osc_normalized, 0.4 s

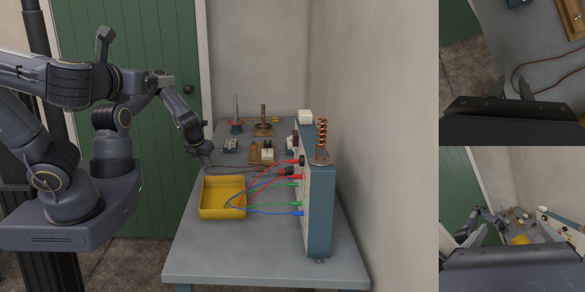R 329 -203 486, 32 94 -13, 94 -33 -12, 110. L 359 358 27, 17 37 -91, 91 -42 0, 30. Base. Camera 573 -1003 625, -11 93 -36, 99 9 -5

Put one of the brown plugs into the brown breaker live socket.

[-0.002, -0.002, 0.000, 0.000, 0.000, 0.000, -1.00, 0.134, -0.015, 0.297, 0.030, -0.034, -0.146, 0.45, 0.000, 0.000, 0.000]
